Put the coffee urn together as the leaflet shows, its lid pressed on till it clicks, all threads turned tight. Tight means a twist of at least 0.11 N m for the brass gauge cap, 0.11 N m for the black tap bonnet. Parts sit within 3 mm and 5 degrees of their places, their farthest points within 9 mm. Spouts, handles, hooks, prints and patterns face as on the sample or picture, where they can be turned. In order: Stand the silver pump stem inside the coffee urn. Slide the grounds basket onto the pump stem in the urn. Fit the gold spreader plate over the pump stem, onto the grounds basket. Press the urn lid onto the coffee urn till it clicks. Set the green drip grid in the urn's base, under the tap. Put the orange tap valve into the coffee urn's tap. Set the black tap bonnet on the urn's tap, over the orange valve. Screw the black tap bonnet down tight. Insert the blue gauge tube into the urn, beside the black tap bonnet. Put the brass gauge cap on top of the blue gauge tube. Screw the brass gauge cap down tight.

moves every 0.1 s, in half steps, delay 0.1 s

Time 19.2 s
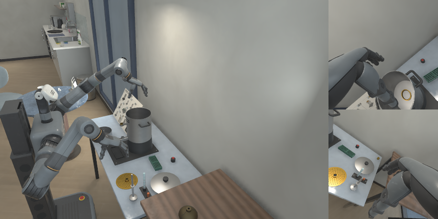C528 R438683467500600500592500539096t517487622i529606624m506607625r482607621e360698427 L454661599500600500408500461096t517513622i529394623m506393625r482393621e360655623

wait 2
Rr501490501
Rr504458495
Rr505437468
Rr503450449
Rr501479455
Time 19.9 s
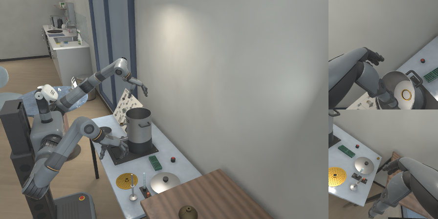C528 R438683467500600500592500539096t517487622i529606624m506607625r486561613e360698427 L454661599500600500408500461096t517513622i529394623m506393625r482393621e360655623

hold
Rr500500493
hold
R500498500r500500499 L500498500
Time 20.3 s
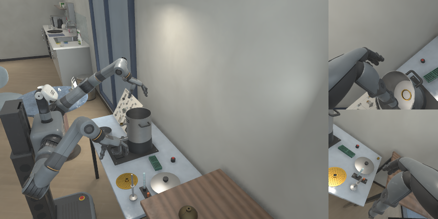C528 R438683467500600500592500539096t517487622i529606624m506607625r487540568e360698427 L454661599500600500408500461096t517513622i529394623m506393625r482393621e360655623

R500492500e500492500 L500492500e500492500
R500482500e500482500 L500482500e500482500
R498474501e500474500 L498474501e499474503
R498468501e500468500 L498468501e499468503
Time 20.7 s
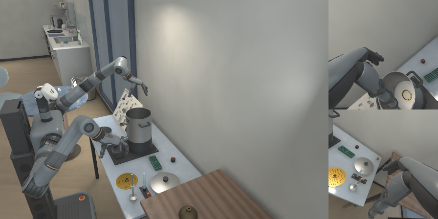C528 R438680467500600500592500539096t517487622i529606624m506607625r487540567e360696427 L454659599500600500408500461096t517513622i529394623m506393625r482393621e360654623

R498460501e500460500 L498460501e500460500
R500452500e503454501 L500452500e500456496
R500446500e505450502 L500446500e500454491
R500452500e503454501 L500452500e500456496
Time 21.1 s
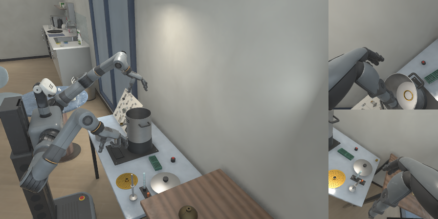C528 R438671467500600500592500539096t517487622i529606624m506607625r487540567e360687427 L454650599500600500408500461096t517513622i529394623m506393625r482393621e360646622

R500456500e500458500 L500456500e499456498
R500458500e500458500 L500458500e500458500
R498458501e500458500 L500456500e500458500
R498458501e500458500 L500458500e500458500
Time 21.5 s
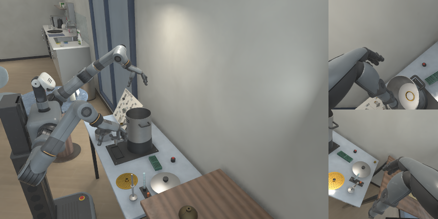C528 R438661467500600500592500539096t517487622i529606624m506607625r487540567e361678427 L454640599500600500408500461096t517513622i529394623m506393625r482393621e360636621

R500460500e500458500 L500460500e499458503
R500458500e500458500 L500458500e499458503
R500456500e500456500 L498456501e500456500
R500456500e500456500 L498458501e500458500
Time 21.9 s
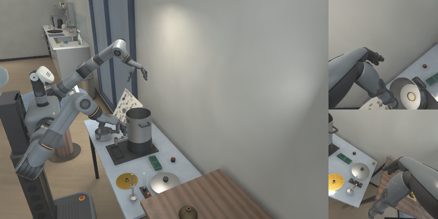C528 R438652467500600500592500539096t517487622i529606624m506607625r487540567e361669427 L454631599500600500408500461096t517513622i529394623m506393625r482393621e360627622

R498460501e500460500 L500460500e500460500
R498458501e500458500 L500458500e500458500
R500458500e500458500 L500458500e500458500
R500460500e500458500 L498460501e501460502
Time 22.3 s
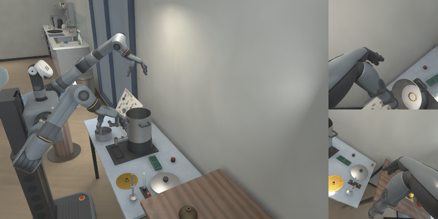C528 R438643467500600500592500539096t517487622i529606624m506607625r487540567e361660427 L454622599500600500408500461096t517513622i529394623m506393625r482393621e360618621

R500462500e500462500 L498462501e501462502
R500458500e500460500 L500458500e499460498
R500458500e500460500 L500458500e500458500
R498458501e500458500 L500458500e500458500
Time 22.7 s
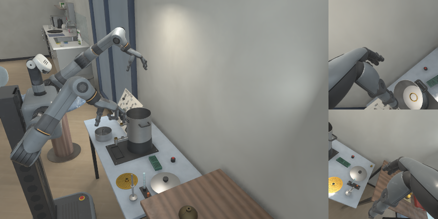C528 R438634467500600500592500539096t517487622i529606624m506607625r487540567e361651427 L454613599500600500408500461096t517513622i529394623m506393625r482393621e360609621

R498458501e500458500 L500458500e500458500
R500458500e500458500 L500458500e500458500
R500458500e500458500 L500458500e500458500
R500460500e498460501 L499460503e499460503
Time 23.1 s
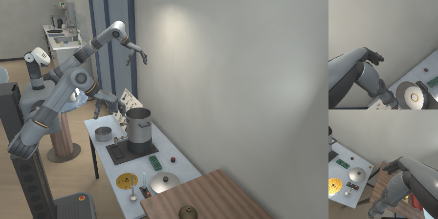C528 R438625467500600500592500539096t517487622i529606624m506607625r487540567e361642427 L454604599500600500408500461096t517513622i529394623m506393625r482393621e360600621

R500460500e500460500 L498460501e500460500
R498460501e500462500 L500460500e500462500
R498458501e500460500 L500458500e500458500
R500458500e500458500 L500458500e501458502
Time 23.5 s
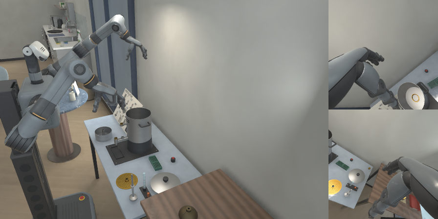C528 R438617468500600500592500539096t517487622i529606624m506607625r487540567e361633427 L454595599500600500408500461096t517513622i529394623m506393625r482393621e360591621

R500462500e497458499 L500462500e500458504
R500470500e495462498 L500470500e500462509
R500478500e495472498 L498476501e500472509
R500484500e497484499 L498484501e500484504
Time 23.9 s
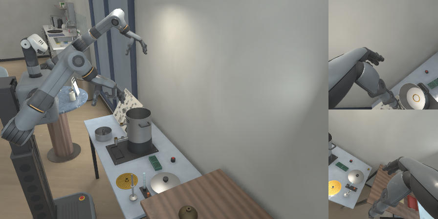C528 R438609467500600500592500539096t517487622i529606624m506607625r487540567e360625427 L454588599500600500408500461096t517513622i529394623m506393625r482393621e360583622

Le500494500
hold
hold
hold
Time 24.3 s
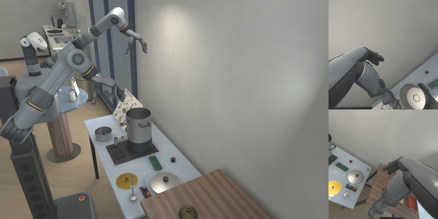C528 R438608467500600500592500539096t517487622i529606624m506607625r487540567e360623427 L454587599500600500408500461096t517513622i529394623m506393625r482393621e360581623

hold
R503514507500498500500t500503501i500498501m500497500
R511534515500494500500t500508502i499492501m500492500
R520558520500488500500t500512502i499489501m500488500
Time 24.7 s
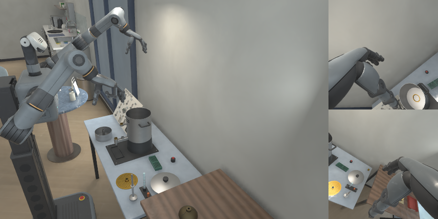C528 R439610468500600500592500540096t517489622i529604624m506605625r487540567e360623427 L454587599500600500408500461096t517513622i529394623m506393625r482393621e360581623

R524578524500484500500t500510501i499488500m500488500
R525592526500480500500t500511500i499489500m500488500
R525596526502478499500t500509500i499488500m500488500e485518496
R525598526502476499500t500510500i499488500m500488500e485512496
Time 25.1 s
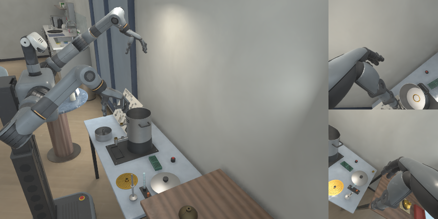C528 R444627473500600499586500552069t517503624i527588625m506589625r487540567e358627426 L454587599500600500408500461096t517513622i529394623m506393625r482393621e360581623

R522600525500474500500t500510500i499489500m500488500
R519600524500472500500t500509500i499488500m500488500
R520600522502472499500t500509500i499488500m500488500
R520600520502472499500t500509500i499494500m500495500
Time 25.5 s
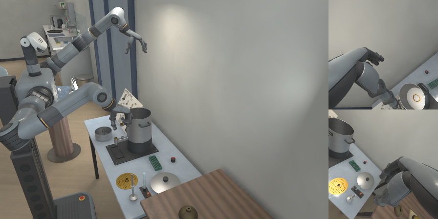C528 R449649479500600499574501567043t517515624i526573625m506574625r487540567e356630426 L454586599500600500408500461096t517513622i529394623m506393625r482393621e360581623

R517600519502472499500t500510500i500496500m500495500e510496502
R514602518500472500500t500503499i500496499m500497499r500500499e517490503
R514604516500472500500t501513497i499491498m500490498r500500497e527490506
R513602514501472497500t500501500i500499500m500499500r500500499e532492508
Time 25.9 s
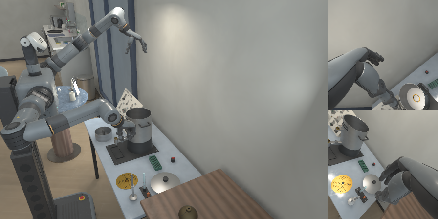C528 R453671483499600500558501582026t517524624i525566624m506567624r487540566e359629426 L454587599500600500408500461096t517513622i529394623m506393625r482393621e360581623

R512602512501472497500t500510498i500497499m500497499r500500499
R509604509500474500500t499498501i500504501m500504501r500500502
R508604508500474500500
R507604506501476497500r500500501
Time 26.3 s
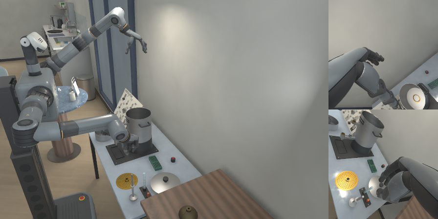C528 R455694485499600500540501592019t517530623i525564624m506565624r487540566e367627429 L454587599500600500408500461096t517513622i529394623m506393625r482393621e360580623

R504604505502478499500
R500600504500482500500
R500590504500484500500
R499568503
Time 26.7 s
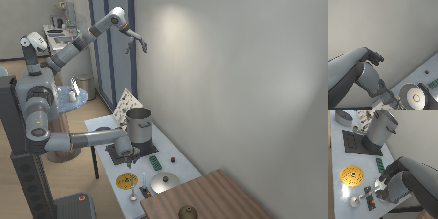C528 R456715486500600500525500597023t517527624i525566625m506567624r487540567e374639432 L454587599500600500408500461096t517513622i529394623m506393625r482393621e360580623

R498544501499496498500
R498520501
hold
hold
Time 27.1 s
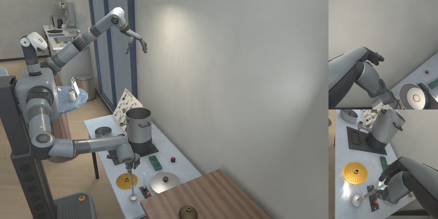C528 R456724486500600500522500598023t517527624i525566625m506567624r487540567e375647434 L454587599500600500408500461096t517513622i529394623m506393625r482393621e360580623

R499500498
R499502498
R501510497e505500502
R501520497
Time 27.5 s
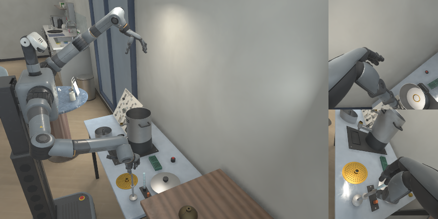C528 R456724486500600500522500598023t517527624i525566625m506567624r487540567e375647434 L454587599500600500408500461096t517513622i529394623m506393625r482393621e360580623

R503530497
R503538497t500504500i500497500m500497500
R503536497t500506500i500495500m500495500
R500532500i500495500m500495500
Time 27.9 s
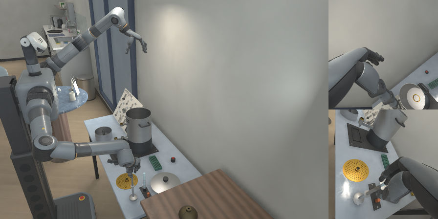C528 R457732485500600500522500598018t517530624i525564625m506564625r487540567e376652436 L454587599500600500408500461096t517513622i529394623m506393625r482393621e360581623

R501526502t500505500i499495500m500495500
R500520500t500504500i499495500m500495500
R498512501t500504500i499494500m500495500
Ri499494500m500495500
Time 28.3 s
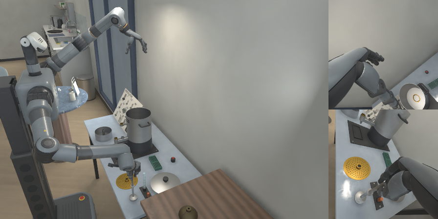C528 R457736485500600500522500598008t516535624i525559625m506559625r487540567e376655438 L454587599500600500408500461096t517513622i529394623m506393625r482393621e360581623

Rt501500500i500500499m500495500
Rm500495500
Rt501506498i500495498m500499499
Rt500508498i499493499r500500497
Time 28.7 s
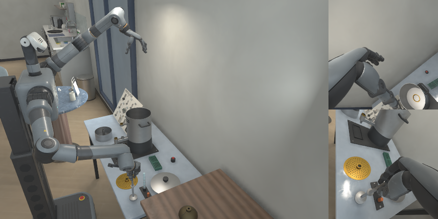C528 R457736485500600500522500598005t517534624i525558625m506553625r487540567e376655438 L454587599500600500408500461096t517513622i529394623m506393625r482393621e360581623

R500496500t500507498m500501499
R500480500r500500497
R500458500r500500497
R499430503500498500500r500500497
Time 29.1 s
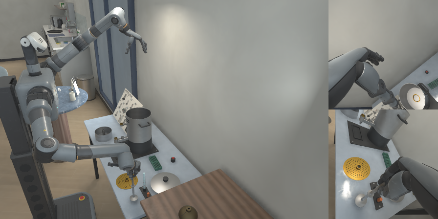C528 R457734485500600500522500597003t515536623i524557625m506554624r487540563e376654437 L454587599500600500408500461096t517513622i529394623m506393625r482393621e360581623

R499408507500496500500e498440481
R499394512t502506499r500501498
R499390518501496502500
R498390525501494502500
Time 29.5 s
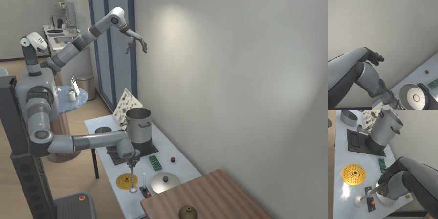C528 R457714487501600500520500598003t516536624i524557625m506554624r487541560e375643433 L454586599500600500408500461096t517513622i529394623m506393625r482393621e360581623

R499392531500494500500
R498394536500494500500e510448502
R498396540501494502500e513456505
R499396547501494502500e519464509
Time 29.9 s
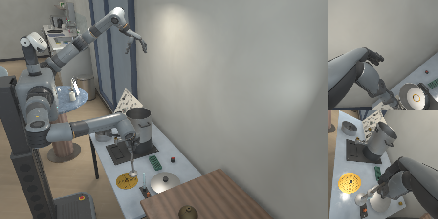C528 R457691494501600500516500599003t516536624i524557625m506554624r487541560e376631433 L454587599500600500408500461096t517513622i529394623m506393625r482393621e360581623

R497400552500494500500e520472511
R497404558500492500500e526480515 L501500502
R497408563500492500500e532492519
R499412568500494500500e542498525
